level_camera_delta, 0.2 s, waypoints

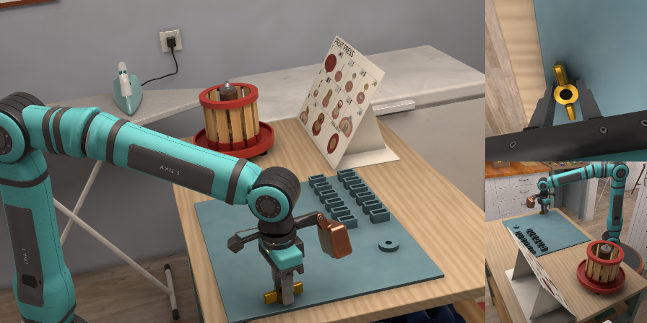R -3 792 1033, 0 100 0, -37 0 93, 31. Base. Camera 820, -5 43 90, 99 11 0

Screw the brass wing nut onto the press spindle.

R495476537500498500490 B500500500
